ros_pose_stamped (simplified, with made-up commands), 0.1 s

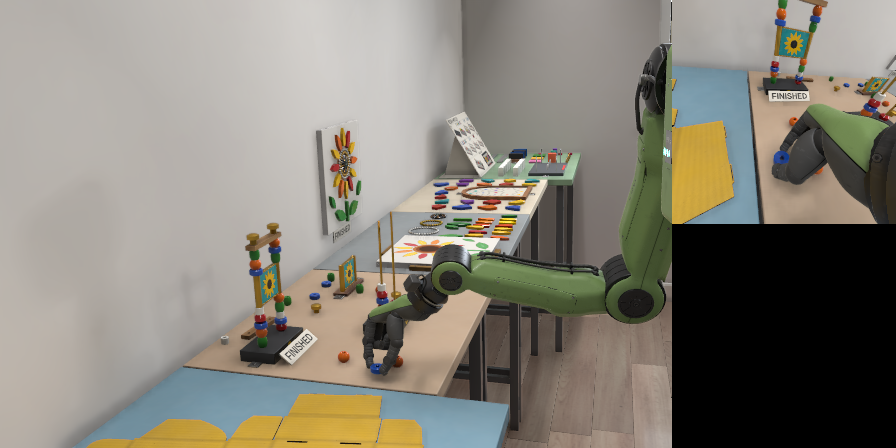R 542 -248 27, 25 28 -93, 74 -67 0, 12, tips 15 27 124, 15 63 125, 7 44 69, -10 40 61. Base. Camera 357 913 554, 20 -95 -22, -98 -19 -6
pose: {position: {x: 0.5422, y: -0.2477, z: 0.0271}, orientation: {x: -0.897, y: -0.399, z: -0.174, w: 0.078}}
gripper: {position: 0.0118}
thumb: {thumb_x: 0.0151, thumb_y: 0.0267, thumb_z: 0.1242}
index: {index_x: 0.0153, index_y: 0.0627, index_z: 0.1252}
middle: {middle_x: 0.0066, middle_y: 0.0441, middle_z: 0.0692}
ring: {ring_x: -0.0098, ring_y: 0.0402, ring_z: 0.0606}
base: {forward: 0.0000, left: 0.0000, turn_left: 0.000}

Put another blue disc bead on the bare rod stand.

pose: {position: {x: 0.5410, y: -0.2623, z: 0.0680}, orientation: {x: -0.909, y: -0.371, z: -0.173, w: 0.076}}
gripper: {position: 0.0000}
thumb: {thumb_x: 0.0161, thumb_y: 0.0307, thumb_z: 0.1231}
index: {index_x: 0.0153, index_y: 0.0584, index_z: 0.1240}
middle: {middle_x: 0.0066, middle_y: 0.0441, middle_z: 0.0662}
ring: {ring_x: -0.0098, ring_y: 0.0412, ring_z: 0.0586}
